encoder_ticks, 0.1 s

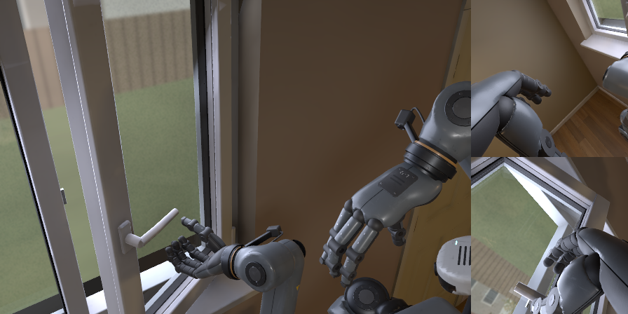R joints 65 0 20 131 109 106 -12, 459 -399 1697, 44 -85 30, 19 -24 -95, 48, tips 17 14 124, 26 78 125, 6 79 124, -16 80 121. L joints 169 38 -83 59 126 -115 65, 298 -52 1871, 0 0 -100, -100 0 0, 96, tips 17 13 122, 29 -106 124, 6 -107 125, -18 -107 121. Torso joints 945. Camera 661 294 2280, -37 -79 -49, -91 42 0
2786,2046,2273,3537,3289,3255,1913,48,17,14,124,26,78,125,6,79,124,-16,80,121,3967,2478,1103,2717,3478,738,2784,96,17,13,122,29,-106,124,6,-107,125,-18,-107,121,945

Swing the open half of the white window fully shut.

2800,2055,2298,3517,3306,3241,1913,42,17,17,124,26,74,125,6,75,124,-16,76,121,3966,2475,1103,2714,3478,738,2783,96,17,13,122,29,-106,124,6,-107,125,-18,-107,121,945
